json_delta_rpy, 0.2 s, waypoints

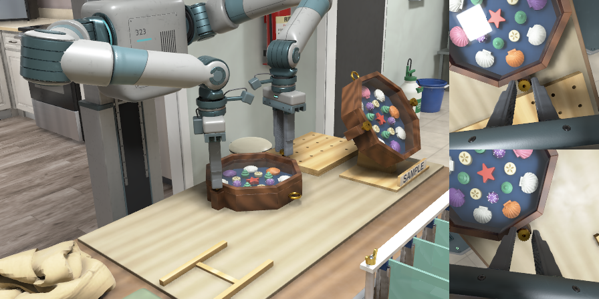R 555 -192 84, 0 0 -100, 76 -65 0, 30. L 553 73 84, 0 0 -100, -97 25 0, 29. Base. Camera 1359 -962 566, -66 66 -34, 72 69 -5

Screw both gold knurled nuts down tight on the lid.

{"right": {"position": {"x": -0.2, "y": 0.2, "z": 0.0}, "rotation": {"roll": 0.0, "pitch": 0.0, "yaw": -0.1}, "grip": 0.08}, "left": {"position": {"x": -1.0, "y": 0.5, "z": 0.1}, "rotation": {"roll": 0.0, "pitch": 0.0, "yaw": -0.1}, "grip": 0.08}}
